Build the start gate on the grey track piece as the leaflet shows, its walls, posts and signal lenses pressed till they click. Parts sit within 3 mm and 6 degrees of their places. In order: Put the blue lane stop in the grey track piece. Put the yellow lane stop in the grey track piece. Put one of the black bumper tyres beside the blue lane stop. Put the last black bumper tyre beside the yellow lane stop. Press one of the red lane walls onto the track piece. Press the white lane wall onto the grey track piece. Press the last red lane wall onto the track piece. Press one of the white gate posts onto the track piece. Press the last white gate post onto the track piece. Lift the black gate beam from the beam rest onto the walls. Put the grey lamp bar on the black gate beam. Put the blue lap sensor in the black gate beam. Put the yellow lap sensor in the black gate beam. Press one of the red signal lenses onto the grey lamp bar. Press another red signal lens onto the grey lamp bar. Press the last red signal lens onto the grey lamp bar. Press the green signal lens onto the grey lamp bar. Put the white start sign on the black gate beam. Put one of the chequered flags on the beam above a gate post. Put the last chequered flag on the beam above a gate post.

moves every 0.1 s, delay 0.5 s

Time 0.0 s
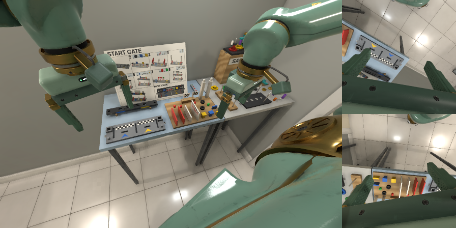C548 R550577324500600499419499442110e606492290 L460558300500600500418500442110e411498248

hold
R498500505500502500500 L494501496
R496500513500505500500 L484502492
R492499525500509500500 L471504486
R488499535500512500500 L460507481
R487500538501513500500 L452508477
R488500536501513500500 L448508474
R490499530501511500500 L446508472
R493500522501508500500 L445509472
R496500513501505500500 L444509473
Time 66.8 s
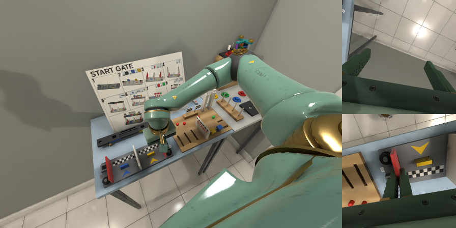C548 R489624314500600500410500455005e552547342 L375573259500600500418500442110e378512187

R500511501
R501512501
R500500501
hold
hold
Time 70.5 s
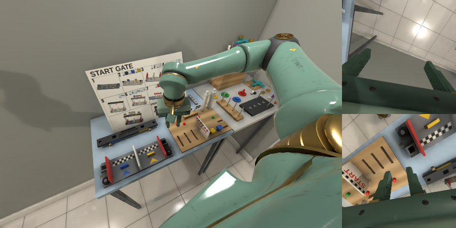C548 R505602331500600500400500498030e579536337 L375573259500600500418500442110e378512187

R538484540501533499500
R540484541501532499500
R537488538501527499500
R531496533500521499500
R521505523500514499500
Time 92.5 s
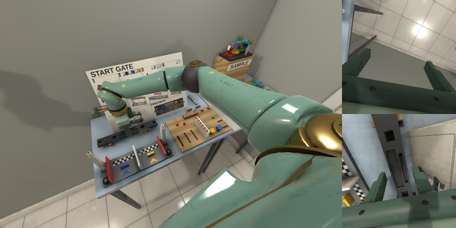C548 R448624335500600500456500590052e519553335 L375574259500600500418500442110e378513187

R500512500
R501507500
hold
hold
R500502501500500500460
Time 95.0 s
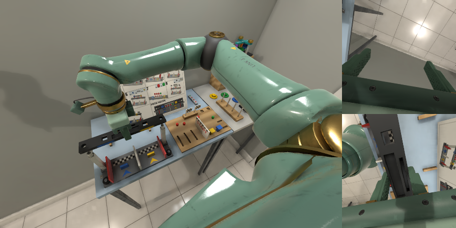C548 R462592308500600501455499589037e527536340 L375574259501600500419500442110e378513188

hold
hold
R500500500
R500502500
R500504500500500501500
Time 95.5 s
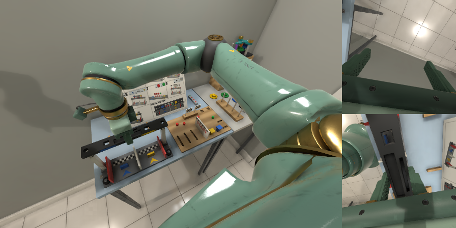C548 R463595307500600500455500590037e527538339 L375574259500600500418500442110e378513188

R500504499
R500504499
R500504499
R500505500
R501505500
R501505500
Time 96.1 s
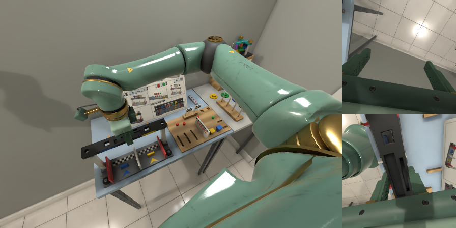C548 R462597307500600500455500590037e528538339 L375574259500600500419500442110e378513188

R500504500
R500504500
R500504499
R501503499
hold
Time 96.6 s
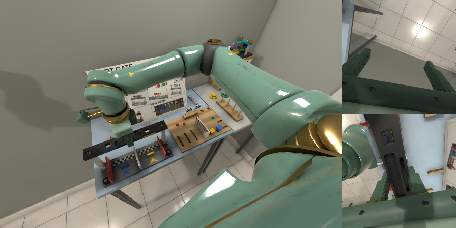C548 R462600307500600500455500590037e528540340 L375574259500600500419500442110e378513188

R501501500
hold
hold
hold
R500501500499500500510
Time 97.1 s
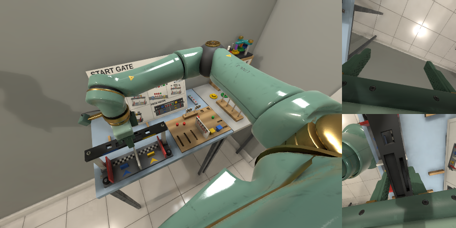C548 R462601307500600500455500589037e527541339 L375574259500600500419500442110e378513188

R500501500499500500508
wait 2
R501497499
R501489499
R502479502500501500500
R510474512500505501500
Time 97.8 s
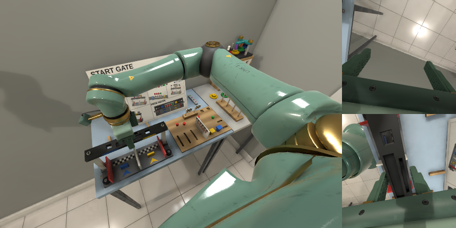C548 R462601307500600499455500589045e527542339 L375574259500600500418500442110e378513188

R521474523500509501500
R532483535499514502500
R538492542499518502500
R541497546499521502500
R541498546500522502500
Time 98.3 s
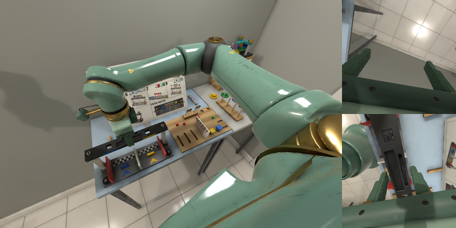C548 R464594309499600500458500591045e530537340 L375574259501600500419500442110e378513188

R541498547500523503500
R541498547501525503500
R541498547501526503500
R541497547501526502485
R541497548501526502500
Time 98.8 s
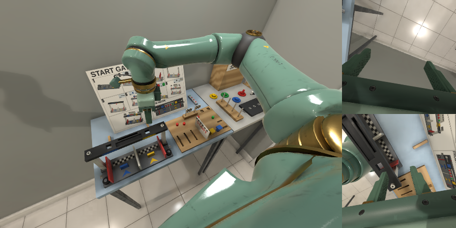C548 R483589331495600499489500599045e557536342 L375574259501600500418500442110e378513187

R541497548502526503500
R542498547502526503500
R542499547502526502500
R541503547503525502500
R539511546503523502500
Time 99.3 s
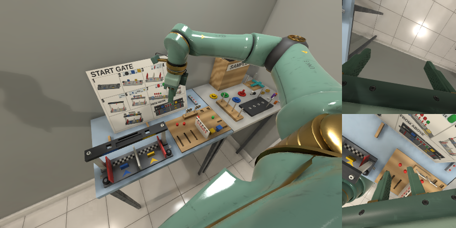C548 R504588356489599503535501594030e580538336 L375574259501600500419500442110e378513188

R534526539503522501500
R528540532503520501500
R519551522503517501500
R512556514502514501500
R506552507502508500500
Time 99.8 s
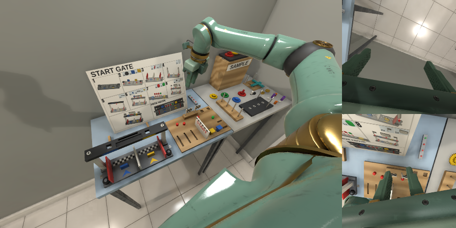C548 R525590381488599512573501568030e590539331 L375574259500600500419500442110e378513188

R502545503
R499533500
R499523499
R499512499
hold
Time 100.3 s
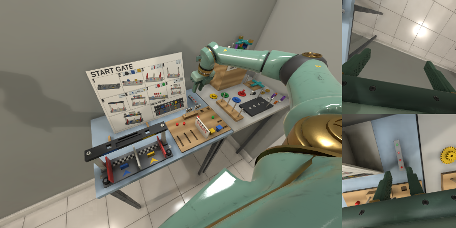C548 R534615392490598518589501545030e589547331 L375574259500600500419500442110e378513187

hold
hold
hold
hold
R500506499
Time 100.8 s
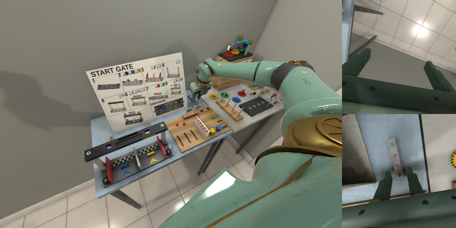C548 R534625392490598518589500545030e587551332 L375574259500600500419500442110e378513188

R500512499500500501500
R500515499
R500512499
R500507499
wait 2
R500499500500500500470
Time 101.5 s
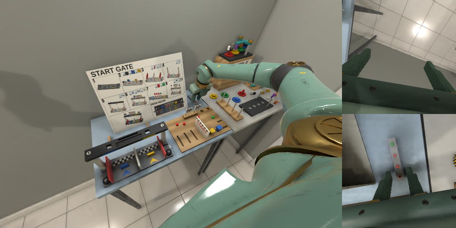C548 R534629392490598518589501545030e587553332 L375574259500600500418500442110e378513188

hold
hold
hold
R500498499
R500489499
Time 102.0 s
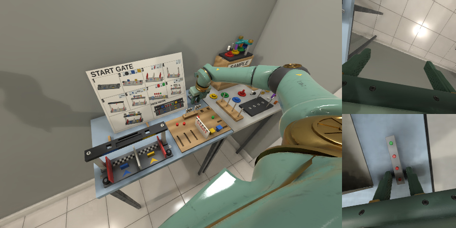C548 R534631392489598518589501545030e586553332 L375574259500600500419500442110e378513188

R500478500
R499464499
R498454497500501500500
R496446495500506500500
R493441492499512500500
R488442486499516500500
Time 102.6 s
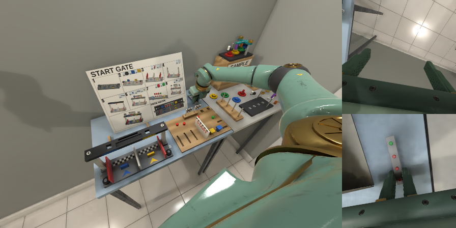C548 R534629392490598519589501545015e588552331 L375574259500600500419500442110e378513187

R482446480499518499500e495482504
R475457471499519499500
R468469463500520500500
R462483458500522500500
R460493455499523500500
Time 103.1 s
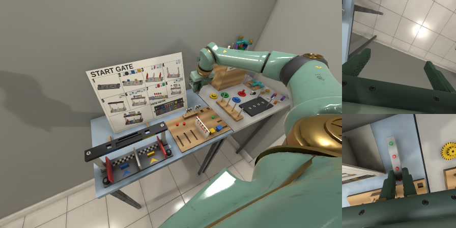C548 R532603389492598520594501535015e591543331 L375574259500600500419500442110e378513188

R459499454499523500500
R459501453499523500500
R459500453499524500500
R460500453499524500500
R459500453500524500500e448498510
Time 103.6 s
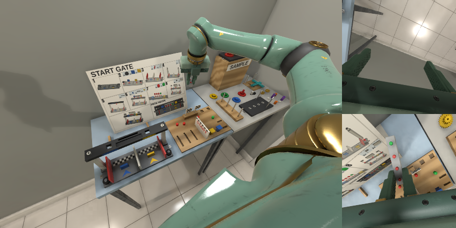C548 R517586372500598522600501499015e583539335 L375574259500600500419500442110e378513188

R459500453500523500500e446494507
R460499454499523500500e445492503
R460500453499522500500e444495499
R459500453500521501500e444495495
R459500453500520501500e445499491
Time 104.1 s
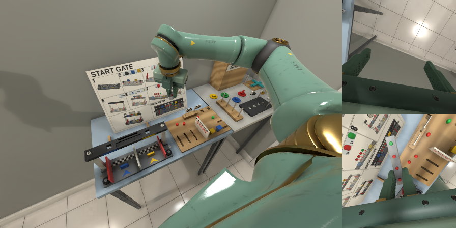C548 R496586348509598519590500457015e561540342 L375574259500600500419500442110e378513188

R460500455499519501500e448499487
R462501456499517501500
R467505462500513501500
R474511470500510500500
R485516483499506500500
